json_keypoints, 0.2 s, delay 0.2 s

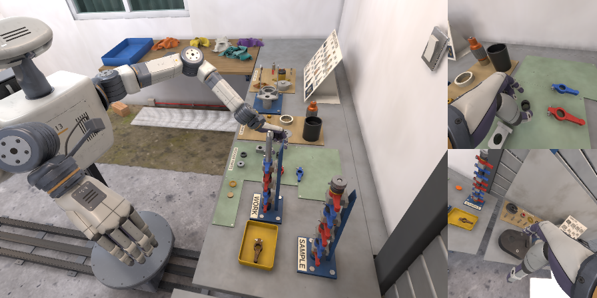R 589 -211 404, 0 0 -100, 100 0 0, 96, tips 15 -12 123, 21 106 124, 4 106 125, -13 107 122, -28 104 102. L 656 494 50, 41 -29 -87, -57 -82 0, 30, tips 15 -15 124, 15 -78 125, 6 -43 74, -10 -40 66, -21 -39 59. Camera 906 -331 833, -41 62 -67, 87 48 -9
{"right": {"points": [588.9, -210.7, 523.8, 530.9, -210.7, 403.7, 646.9, -210.7, 403.8], "thumb": [15.0, -12.0, 123.1], "index": [21.1, 105.6, 124.2], "middle": [4.0, 106.3, 125.3], "ring": [-12.5, 106.7, 121.6], "little": [-28.1, 104.4, 102.2]}, "left": {"points": [606.9, 528.6, 153.7, 641.6, 473.8, 49.7, 670.5, 514.9, 49.8], "thumb": [15.1, -15.5, 124.1], "index": [15.1, -78.1, 125.5], "middle": [6.2, -43.3, 74.3], "ring": [-10.1, -40.4, 65.5], "little": [-21.1, -39.2, 59.3]}}

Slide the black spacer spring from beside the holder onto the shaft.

{"right": {"points": [588.6, -210.8, 523.9, 530.6, -210.7, 403.9, 646.6, -210.8, 403.9]}, "left": {"points": [606.5, 528.3, 148.3, 643.3, 476.2, 44.3, 668.5, 512.1, 44.5], "thumb": [15.1, -19.5, 124.1], "index": [15.1, -73.1, 125.5], "middle": [6.6, -43.2, 74.1], "ring": [-10.2, -40.3, 65.2], "little": [-21.0, -38.6, 58.9]}}
